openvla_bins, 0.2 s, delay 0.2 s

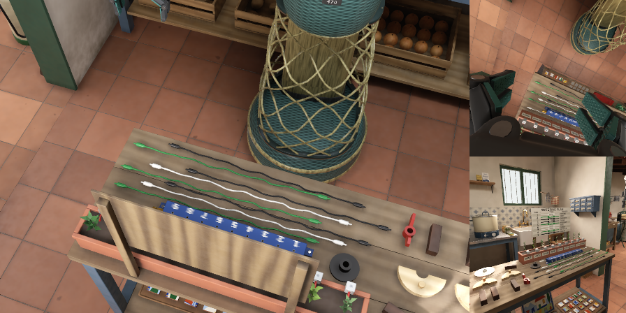R -244 -385 1480, 0 52 85, 98 15 -10, 112. Base. Camera 2308, 0 -52 -85

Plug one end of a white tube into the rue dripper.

130 139 130 125 129 137 255 128 128 128
